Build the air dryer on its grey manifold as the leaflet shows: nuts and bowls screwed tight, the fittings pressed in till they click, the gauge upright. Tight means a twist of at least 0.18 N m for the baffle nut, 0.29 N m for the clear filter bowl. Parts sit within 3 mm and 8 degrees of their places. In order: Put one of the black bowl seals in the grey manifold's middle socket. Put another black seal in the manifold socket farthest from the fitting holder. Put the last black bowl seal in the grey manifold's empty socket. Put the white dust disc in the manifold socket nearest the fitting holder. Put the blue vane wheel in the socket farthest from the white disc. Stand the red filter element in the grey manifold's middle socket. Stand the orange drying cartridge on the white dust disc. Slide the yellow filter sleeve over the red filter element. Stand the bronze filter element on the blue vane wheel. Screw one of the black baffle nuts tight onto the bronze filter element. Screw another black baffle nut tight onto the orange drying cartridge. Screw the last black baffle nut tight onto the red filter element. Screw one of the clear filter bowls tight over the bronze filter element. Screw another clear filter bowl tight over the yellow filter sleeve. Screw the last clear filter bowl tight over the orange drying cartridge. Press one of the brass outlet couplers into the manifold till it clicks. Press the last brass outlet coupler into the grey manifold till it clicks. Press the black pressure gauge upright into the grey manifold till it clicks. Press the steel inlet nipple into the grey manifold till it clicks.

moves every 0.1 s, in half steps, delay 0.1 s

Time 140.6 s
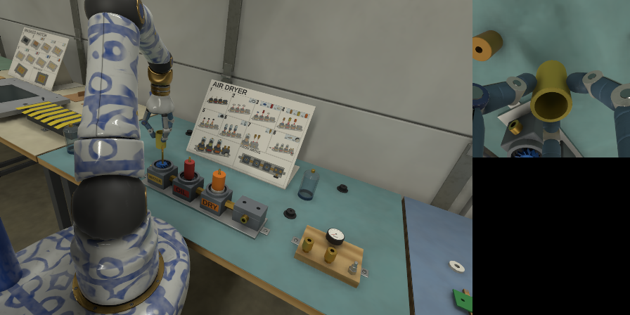C528 R444594459500600501600500502034t500476646i521512646m478514647e443498384

R550450425
R551452423
R551452421
R553454421
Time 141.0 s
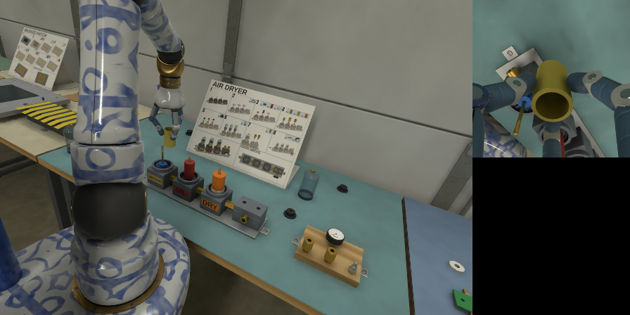C528 R456583442500600501600500503034t500476646i521512646m478514647e449488367

R553454421
R553456421i496499499m503498499
R550464425
R543478435
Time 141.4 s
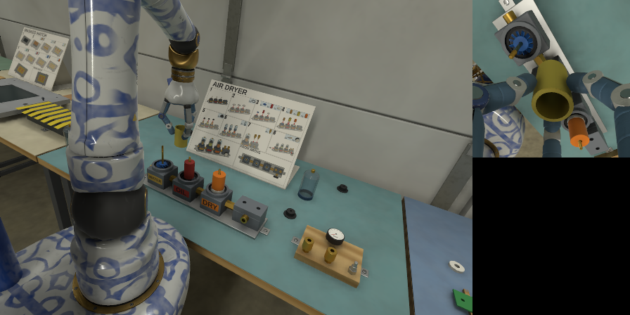C528 R468573425500600501600500503034t500476646i521513646m478514647e455483348

R532496453
R521512471
R510516486
R504510495
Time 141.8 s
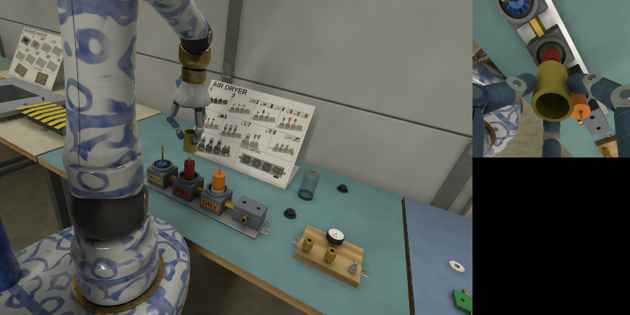C528 R475571414500600501600500502033t500476646i521513646m478513647e458482339

hold
hold
hold
R497500503499500498500
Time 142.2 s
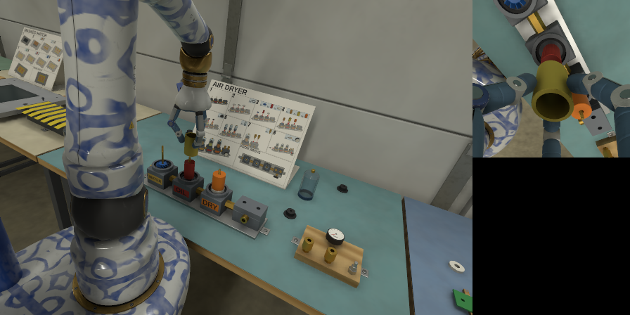C528 R475573413500600500600500502033t500476646i521513646m478513647e458482339

R495502505495500496500
R493508504494500498500
R495512503496500499500
R498516501
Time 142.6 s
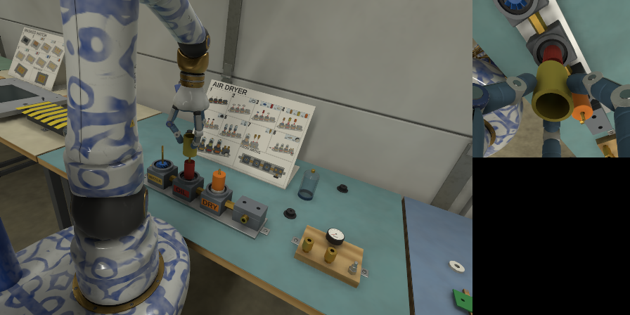C528 R474574414502600497600499503033t500476646i521513646m478513647e457482341

R500522500
R500530500
R500536500
R500548500
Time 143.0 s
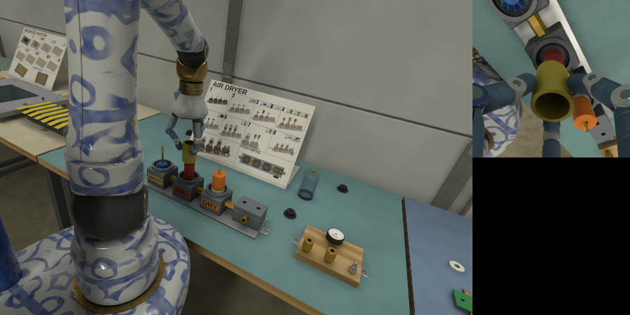C528 R474580414502600496600498503034t500476646i521513647m478513647e457482344

R502560501
R502556501
R500544500
R500524500
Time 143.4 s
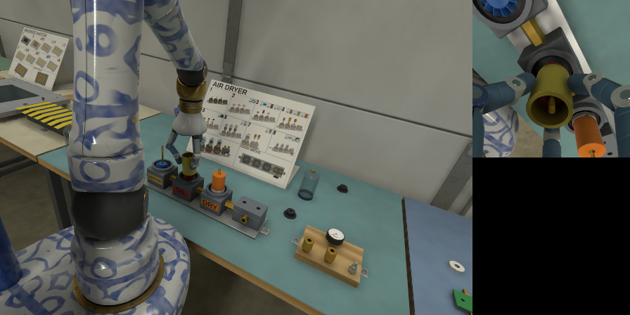C528 R474592414502600496600498503035t500475646i521514647m477514647e456483351

hold
Rt500502500i498497499
hold
Rm503499499
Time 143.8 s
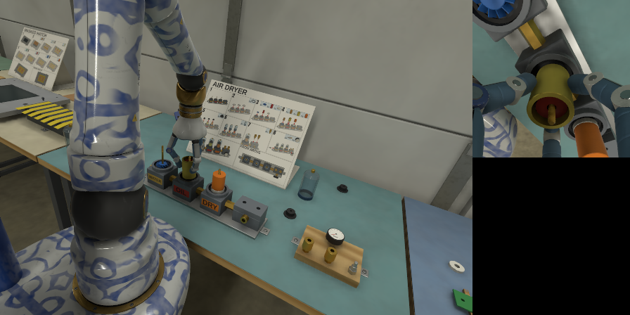C528 R474593414502600497600498503035t500476647i521514647m477514647e456484352

Rt500501500i499499500m501499500
Rt500499500i500501500m499500500
Ri501501500m499500500
Rt500498500i502501500m498501500
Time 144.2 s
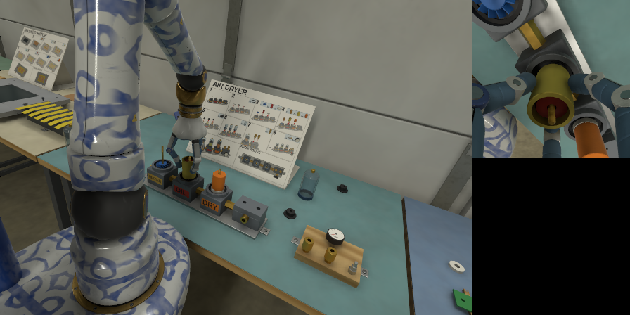C528 R474593414502600497600498503037t500475647i521515647m476515648e456483352

Rt500497500i503501500m498501500
Rt500496500m497502500
Ri503501500m498501500
Rm500500499
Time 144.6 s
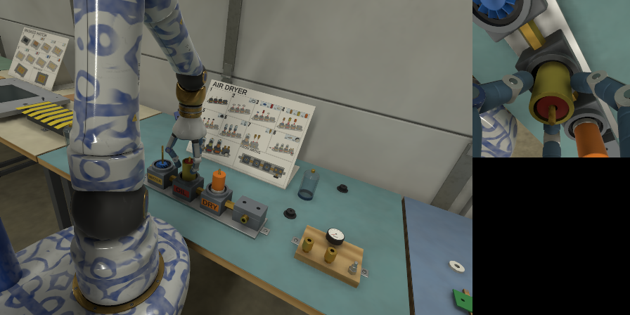C528 R474593414502600497600498503043t500472647i524516647m473516648e456484352

Ri502499499m501499499
R501502498
R504506495504500501500i501499500
R506512493507500504500m500499500
R504520495
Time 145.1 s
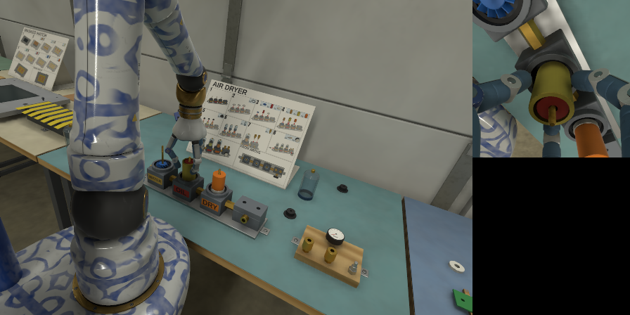C528 R474594414501600498600499503044t500471647i526515646m474516647e456483352

R502526499502500501500
R506520502
R508506500
R504500495
